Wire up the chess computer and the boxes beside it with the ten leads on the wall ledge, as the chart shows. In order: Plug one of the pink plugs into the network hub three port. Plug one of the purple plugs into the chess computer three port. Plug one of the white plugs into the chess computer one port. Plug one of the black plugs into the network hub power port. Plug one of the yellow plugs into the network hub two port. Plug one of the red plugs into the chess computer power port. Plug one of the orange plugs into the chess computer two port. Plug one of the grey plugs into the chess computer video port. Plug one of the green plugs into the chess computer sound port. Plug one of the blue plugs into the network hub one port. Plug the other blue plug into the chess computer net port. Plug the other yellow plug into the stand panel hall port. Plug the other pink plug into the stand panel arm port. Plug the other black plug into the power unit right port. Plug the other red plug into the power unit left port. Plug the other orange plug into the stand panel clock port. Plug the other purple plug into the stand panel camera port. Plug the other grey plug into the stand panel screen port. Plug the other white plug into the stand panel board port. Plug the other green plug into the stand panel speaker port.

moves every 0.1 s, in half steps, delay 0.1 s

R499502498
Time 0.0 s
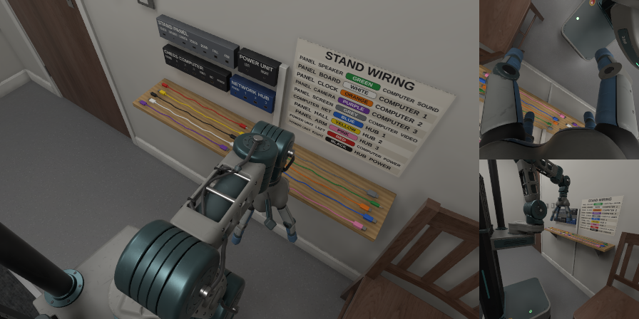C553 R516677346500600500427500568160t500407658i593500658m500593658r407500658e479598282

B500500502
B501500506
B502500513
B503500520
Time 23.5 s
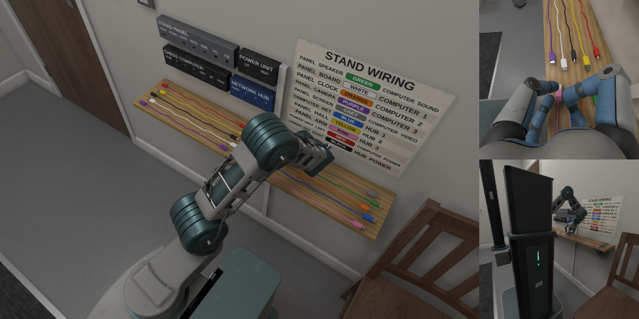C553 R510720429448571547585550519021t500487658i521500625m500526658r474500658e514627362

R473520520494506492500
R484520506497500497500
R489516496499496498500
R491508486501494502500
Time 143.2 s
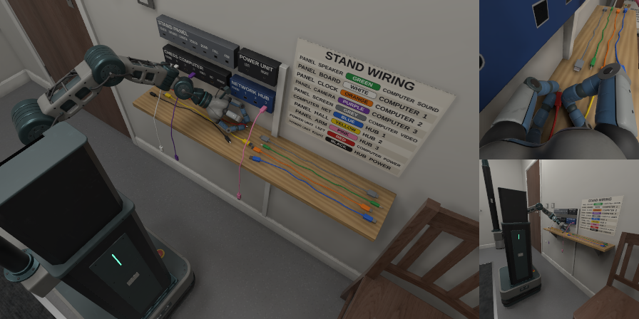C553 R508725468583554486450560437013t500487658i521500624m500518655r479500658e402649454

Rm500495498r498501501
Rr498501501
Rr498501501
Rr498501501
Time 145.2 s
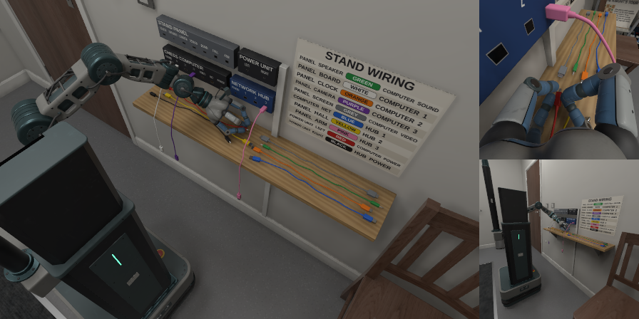C553 R508720456579554472440560446011t500486658i521500624m500516655r477500660e403647453

R513502447500544500500
R511506460500536500500
R507510474500522500500
R503512487500510500500
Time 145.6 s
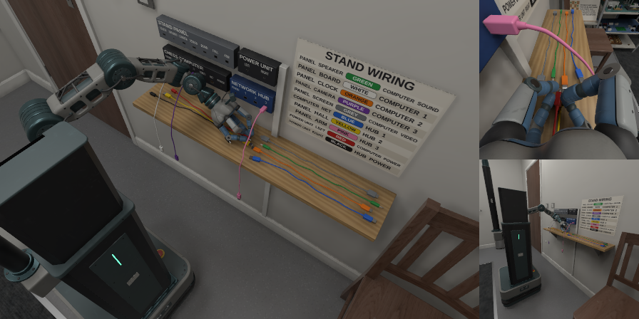C553 R510721447570555454429560462011t500487658i521500624m500516655r477500660e409653456

R501510494
R500506500497500500500
hold
R500502500500500500500
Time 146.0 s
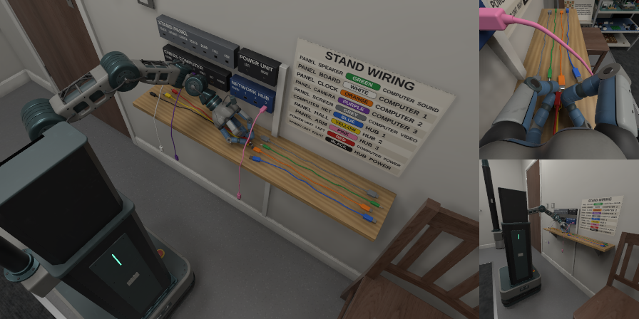C553 R510722446569554452428559463011t500487658i521500624m500516655r478500660e411656457

hold
hold
Rm500506499r494500499
hold
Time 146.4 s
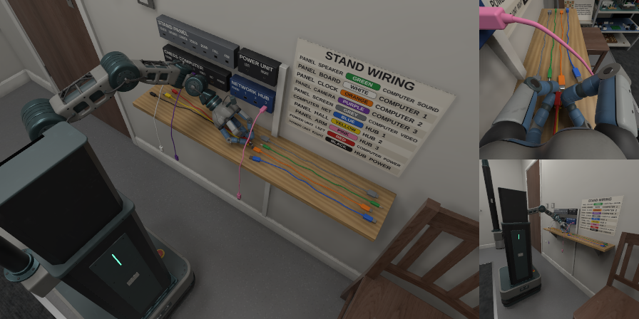C553 R510723446569554452428560464012t500487658i521500624m500517655r477500659e411656457

Rm500506499r494500499
Rm500508501r497500499
Rm500506502r500500499
Rm500503503r502500499
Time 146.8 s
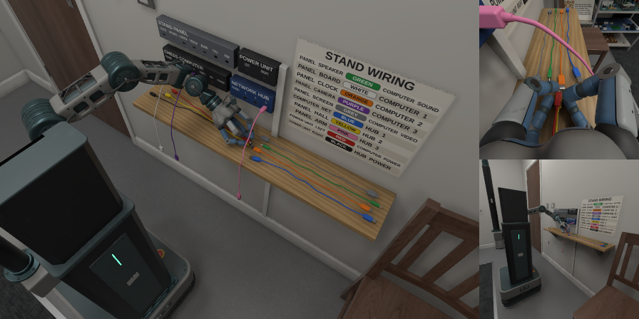C553 R510723446569554452428559464019t500487658i521500624m500525655r472500658e411656457

hold
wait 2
R498500504
R495500507501502502500
R492502509504504505500
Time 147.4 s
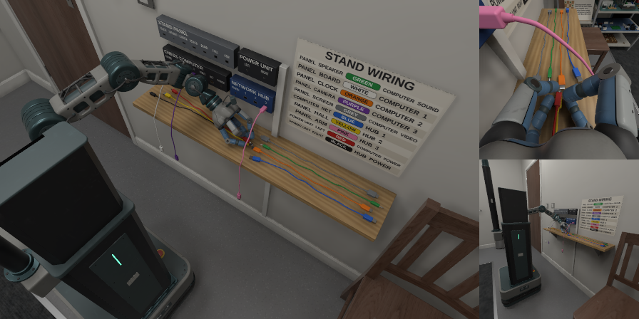C553 R510723447569555452428559464021t500487658i521500624m500527657r473500657e411656457

R489502509504504505500
R487502513504504505500
R487502516502504506500
R489502512502504506500
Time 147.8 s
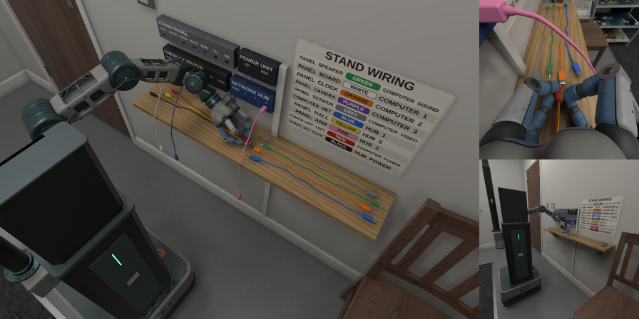C553 R508723449566558452425558468020t500487658i521500624m500526657r473500657e411656458

R494504508503504503500m500501501e498508504
R495502504m500503502e498512504
Rm500504502
Rm500506502
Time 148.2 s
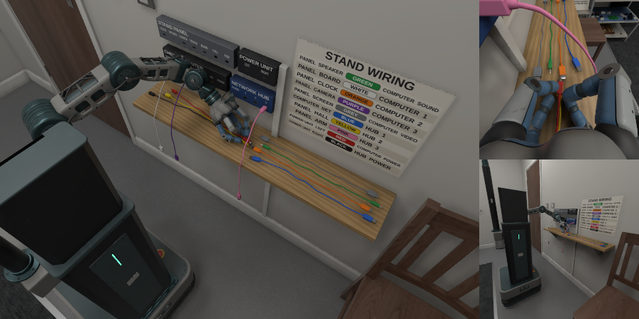C553 R506723450563560451423556470019t500487658i521500624m500525657r473500657e410657459

Rm500507502
Rm500506501r505500500
Rm500494501r506500501
Rr506500501
Rr505500500
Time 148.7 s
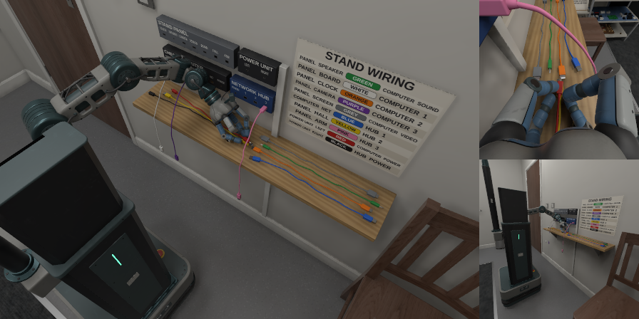C553 R506724451563560451423556470017t500487658i521500624m500522659r478500658e410658459

hold
hold
hold
hold
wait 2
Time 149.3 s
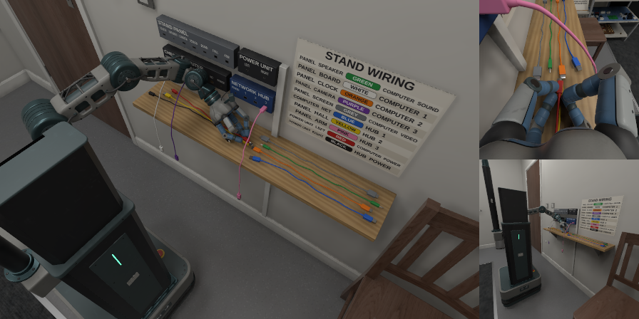C553 R506724451563560451423557470014t500487658i521500624m500520659r481500658e410658459

R500502500
R500506500e498512501
Rm500499500
Rm500498500
Rm500498500
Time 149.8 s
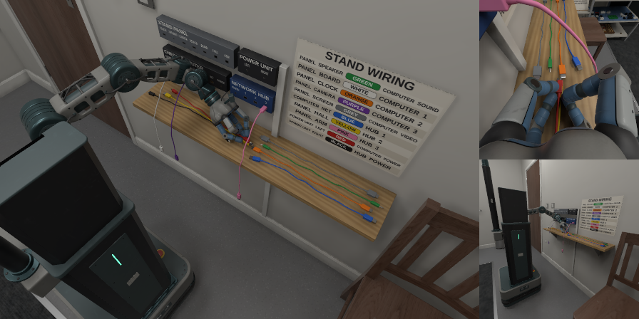C553 R506724451563560451423557470013t500487658i521500624m500518659r481500658e410659459

Rm500497500
Rm500497500
Rm500494499r506500500
Rm500492498
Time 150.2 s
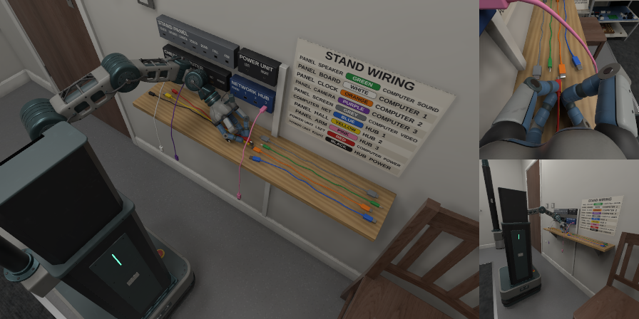C553 R506724451563560451423557470010t500486658i521500624m500516659r482500658e410659459

Rm500491498r506500500
Rm500491497r506500500
Rr507500499
Rr508500498
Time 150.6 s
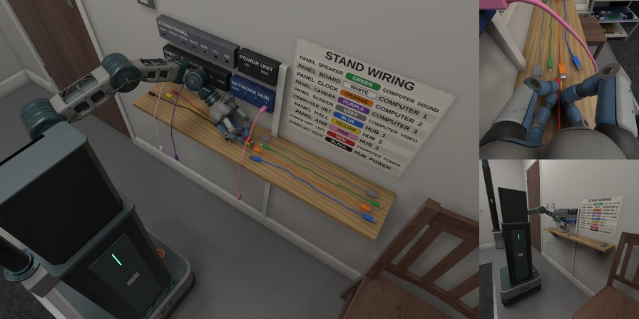C553 R506724451563560451423557470007t500486658i521500624m500513659r484500660e410659459

Rm500493497
hold
hold
hold
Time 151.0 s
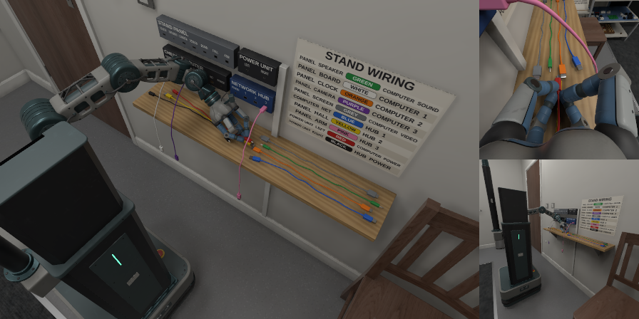C553 R506724451563560451423557470007t500487658i521500624m500512659r484500661e410659459

R500496500
R497488500
R490476501
R483462504
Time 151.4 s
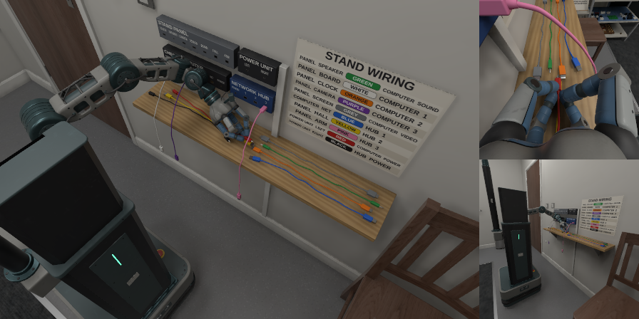C553 R506722450563560451423557470007t500487658i521500624m500512659r484500661e409657459

R478442505500494500500
R477424504500490500500
R477406504499480498500
R481396503497470497500
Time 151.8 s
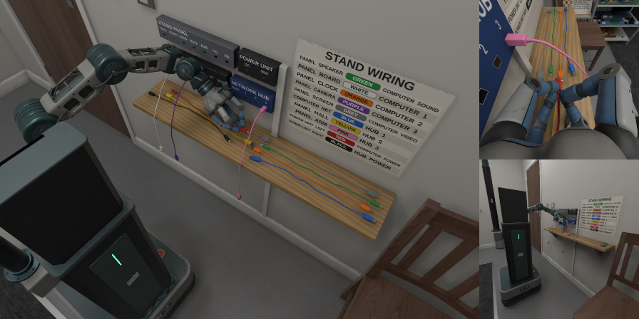C553 R501706452568559457426557463007t500487658i521500624m500512659r484500661e400646456

R489384499497462497500
R495376497499454496500
R499374496499450496500
R496374495499450496500
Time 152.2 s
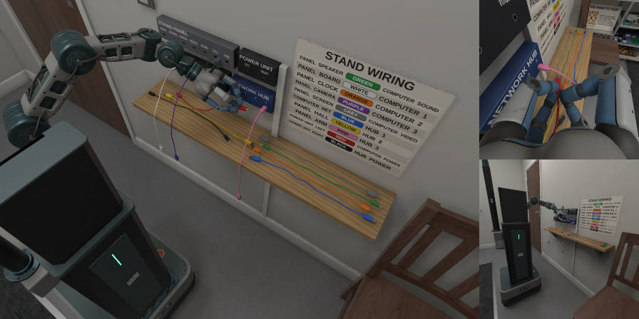C553 R500681452580557480444558441007t500486658i521500624m500512659r484500661e385627441

R499376496501448494500
R501380494501446494500
R501384494502444493500
R500392500503444495500
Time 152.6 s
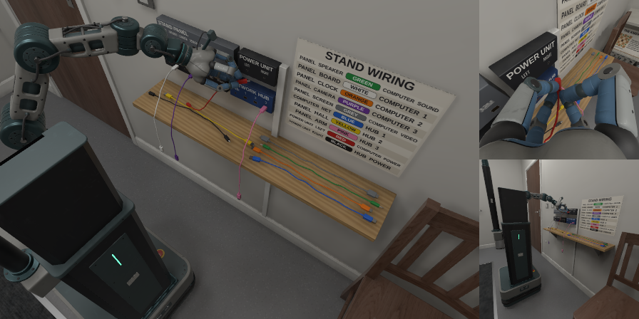C553 R500655452584553512473560425007t500486658i521500624m500512659r484500661e375616426

R495406507502446496500
R487420516502448496500
R476436531505452496500
R468452543504458499500
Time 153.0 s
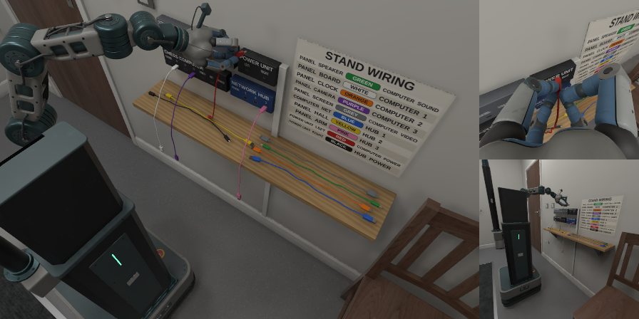C553 R497638456578550539501561421007t500487658i521500624m500512659r484500661e376613420

R460466555503464497500
R454476564503468497500
R450482568504468499500
R451486567503470500500
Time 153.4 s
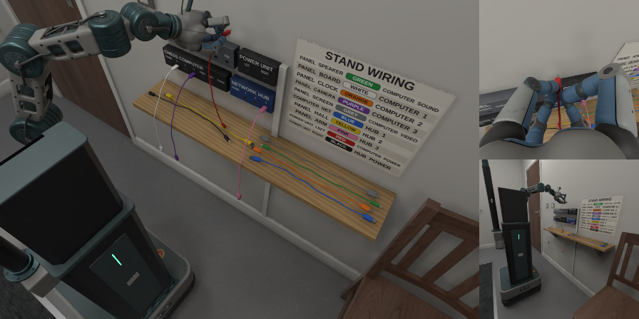C553 R486630470564547560525562426007t500486658i521500624m500512659r484500661e378612419

R458492562503474500500
R462496555503476500500
R472498539503482500500
R484494521502488499500
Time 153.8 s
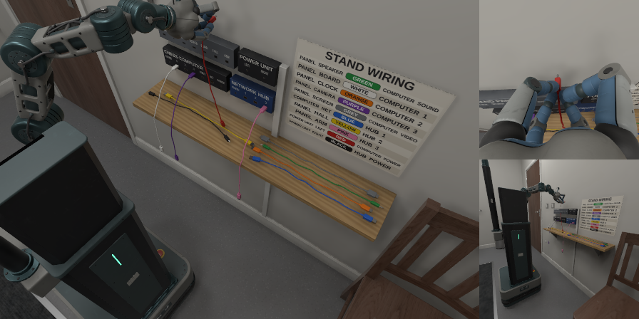C553 R478629482554546571536563431007t500487658i521500624m500512659r484500661e379612419

R491478508
R496464495
R492466481
R483474467
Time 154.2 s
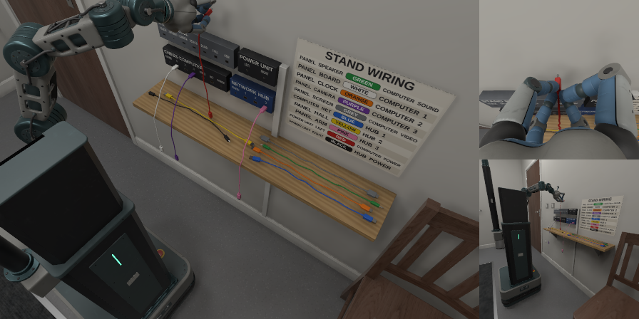C553 R476624482552545572539563432007t500487658i521500624m500512659r484500661e381612419

R474484454
R472496445
R471500441
R471500441
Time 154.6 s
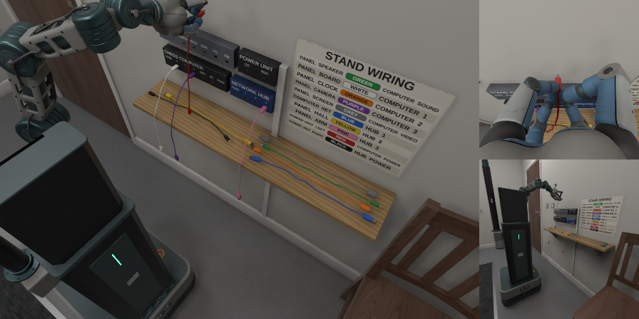C553 R471621472553545572539563433007t500487658i521500624m500512659r484500661e377610417

R468500440
R470502442
R474502447
R477500454e499508480
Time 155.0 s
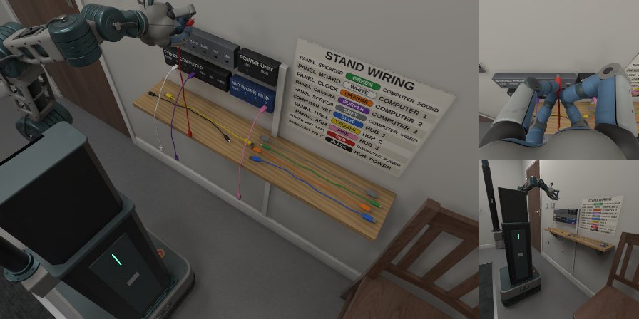C553 R463621458553545572539563433007t500486658i521500624m500512659r484500661e372609414

R478506455e499522462
R476520455500500503500e490528454
R482540460498500504500e479518465
R496566483498500504500e474500491
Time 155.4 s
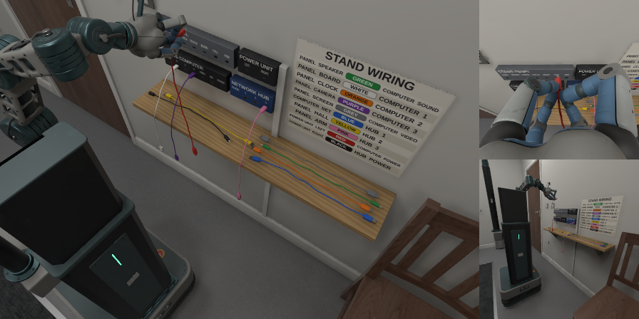C553 R459624450552545572538563433007t500487658i521500624m500512659r484500661e370612408

R509588508497500505500e479490512
R520608527496502508500e492490525
R528620537496502508500e509492529
R529626541496502508500e523496525
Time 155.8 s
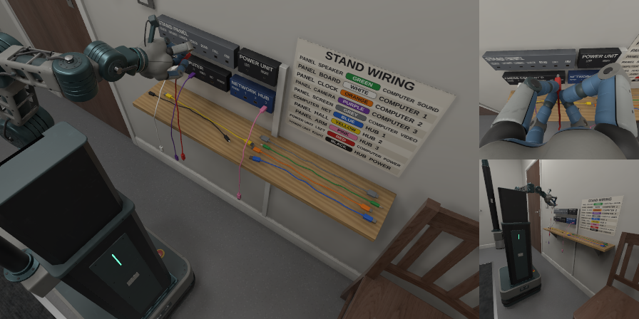C553 R462644452550549572535564432007t500487658i521500624m500512659r484500661e367612409

R529624541495502507500
R529624541494502508500
R529622541496500508500
R530614542496500508500
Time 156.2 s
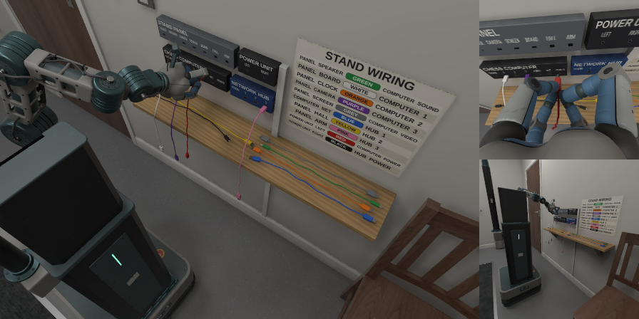C553 R469674462546554570531564430007t500487658i521500624m500512659r484500661e377615412

R529598541497502505500
R528572539497502503500
R527548535498502501500
R522522523
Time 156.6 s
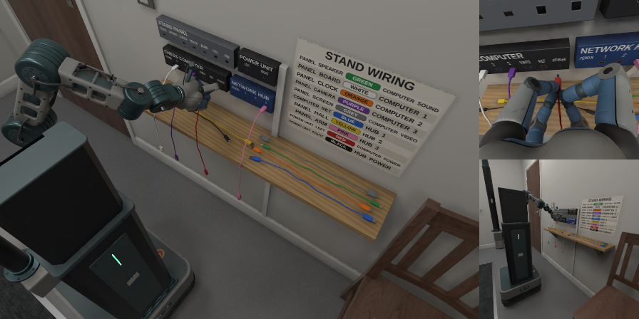C553 R475691470545557569529564429007t500487658i521500624m500512659r484500661e388620415

R513506515
R505500506500500500500
hold
R502498499
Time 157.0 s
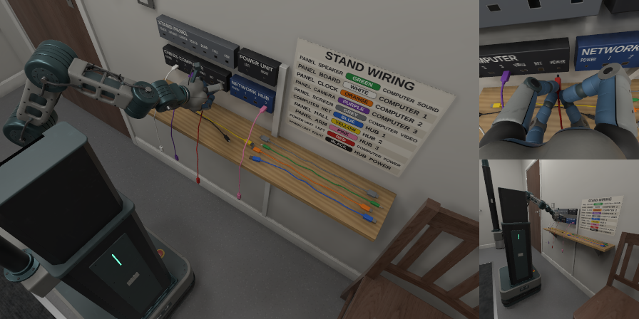C553 R476692472545557569528564429007t500487658i521500624m500512659r484500661e389621416

hold
hold
hold
hold
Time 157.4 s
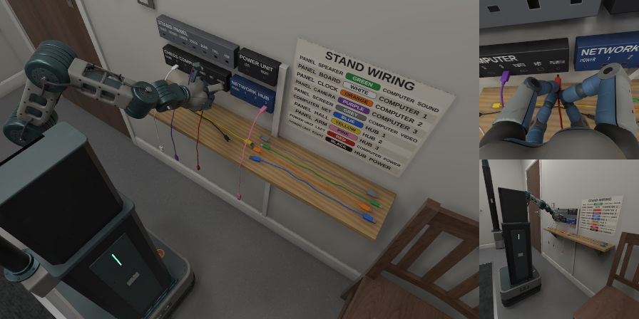C553 R477692472545557569528564429007t500487658i521500624m500512659r484500661e389621416

hold
hold
hold
hold
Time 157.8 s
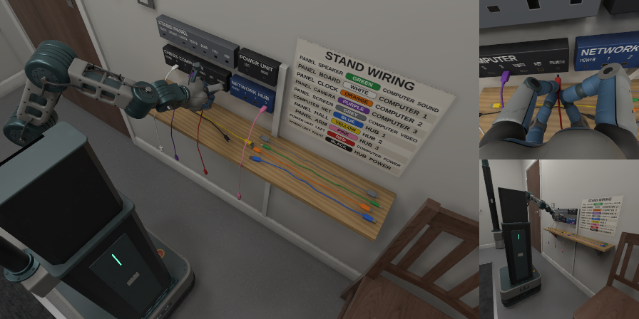C553 R477692472545557569528564429007t500487658i521500624m500512659r484500661e389621416

hold
hold
hold
hold
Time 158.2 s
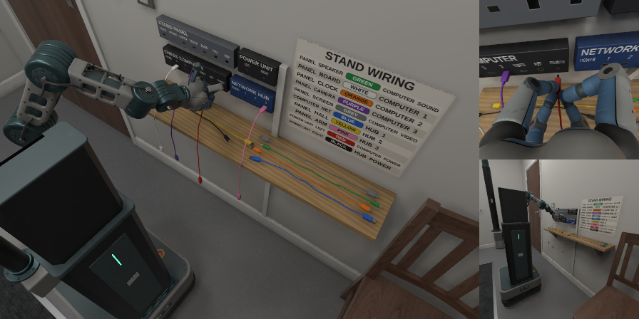C553 R477692472545557569528564429007t500487658i521500624m500512659r484500661e389621416

hold
R501500502
R505500506498498501500
R508500509
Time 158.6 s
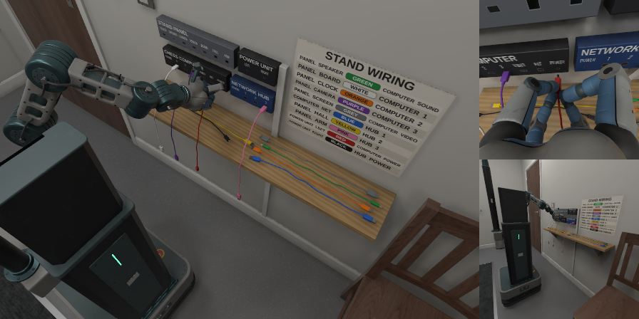C553 R477692472544557569529564429007t500487658i521500624m500512659r484500661e390622416

R510500512498498501500
R510500512498498501500
R509500511498498501500
R508500509
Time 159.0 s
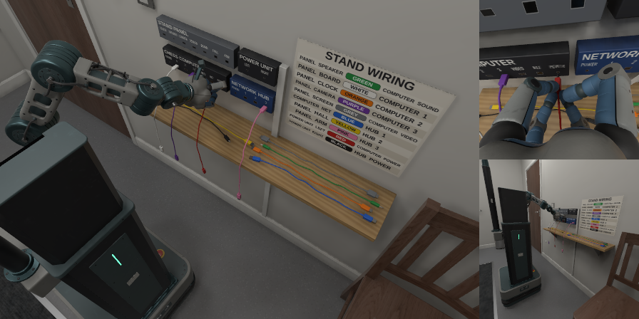C553 R479692475543559569529563428007t500487658i521500624m500512659r484500661e392622418

R508500509
R506500510
R506498508
R505498506500500500500
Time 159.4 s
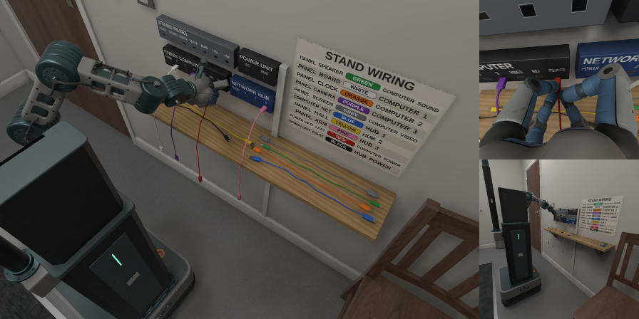C553 R480692476543559569529563428007t500487658i521500624m500512659r484500661e394623418

hold
R502500509
hold
hold
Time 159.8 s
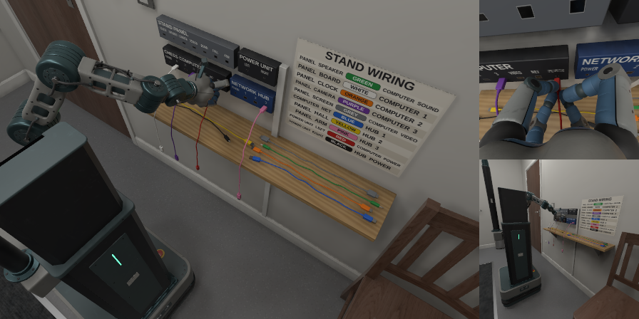C553 R481692476542559569529563428007t500487658i521500624m500512659r484500661e394623419

hold
hold
R503500510
R505500512
